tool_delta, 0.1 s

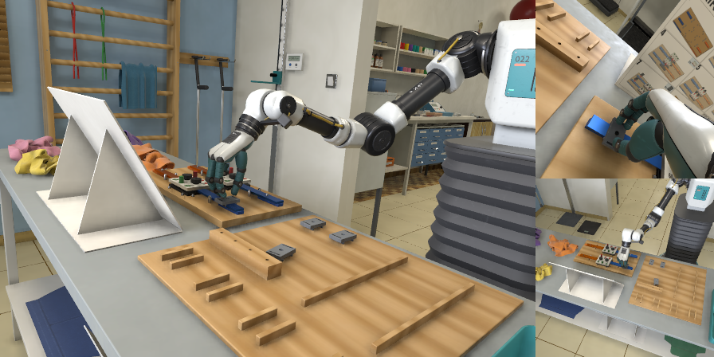R -75 251 872, 1 100 0, -78 0 -62, 19, tips 15 29 125, 24 64 126, 6 63 125, -10 41 66, -22 39 60. Base. Camera 315, 2 24 97, 100 -7 0

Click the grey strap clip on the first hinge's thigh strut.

R500500501500500500491t501506498i499497499m500497499r500500499l500500500 B500500500
